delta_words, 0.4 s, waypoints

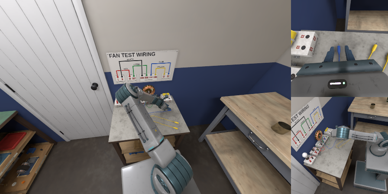R 226 708 637, 71 67 21, 28 -1 -96, 35. Base. Head -16 42. Camera 771, 0 67 74, 100 0 0

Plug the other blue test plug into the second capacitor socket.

R right 15 down 49 away 9 cw 1 tipright 1 close 11 B500500500 E500499
